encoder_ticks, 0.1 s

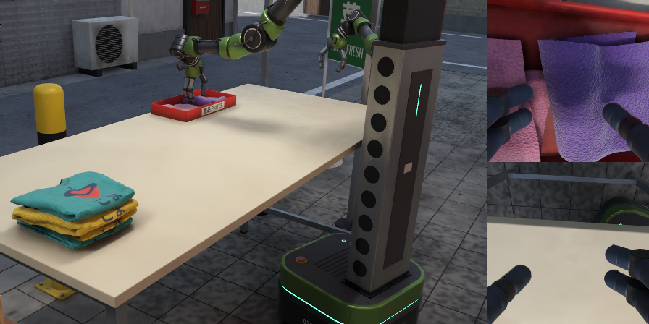R joints 31 6 104 44 -90 138, 492 -346 136, -3 27 -96, -92 -39 -8, 62, tips 0 -40 145, 12 39 147, -12 38 147. L joints 18 31 54 48 -88 85, 646 296 53, 4 -14 -99, 27 -95 14, 59, tips 0 38 146, 12 -37 147, -12 -37 147. Torso joints 693. Base. Camera -1133 1636 603, 69 -63 -35, -66 -75 4
2404,2113,3230,2543,1027,3623,62,0,-40,145,12,39,147,-12,38,147,2251,2402,2658,2596,1046,3011,59,0,38,146,12,-37,147,-12,-37,147,693,0,0,2048

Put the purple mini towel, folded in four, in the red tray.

2404,2113,3231,2544,1027,3623,62,0,-40,146,12,40,147,-12,39,147,2246,2397,2689,2597,1050,3049,59,0,39,146,12,-38,147,-12,-38,147,694,0,0,2048
